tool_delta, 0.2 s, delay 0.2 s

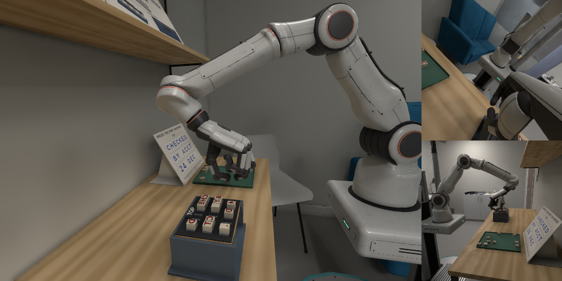R 55 261 559, 5 100 -2, 100 -5 -3, 0, tips 25 51 154, 26 81 156, 9 60 97, -14 58 86, -30 56 78. Base. Camera 379, -1 24 97, 100 3 0

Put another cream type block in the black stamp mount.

R615512504499504452508t499494500i499507501m500501507r500499508l500500506 B500500500
